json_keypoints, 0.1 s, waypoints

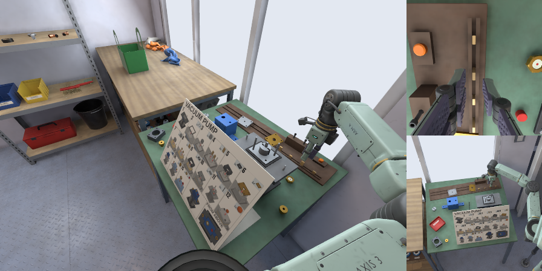R 689 -417 75, 0 0 -100, -59 81 1, 22. Base. Head 0 42. Camera 240 0 585, 74 0 -67, 0 -100 0
{"arm": {"points": [689.1, -417.7, 195.1, 700.7, -434.2, 75.0, 676.3, -400.4, 75.2]}, "base": [0.0, 0.0, 0.000], "head": [0.001, 0.734]}

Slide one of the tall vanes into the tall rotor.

{"arm": {"points": [688.1, -418.1, 172.0, 699.7, -434.7, 51.9, 675.4, -400.9, 52.1]}, "base": [-0.4, -0.2, 0.000], "head": [-0.003, 0.733]}
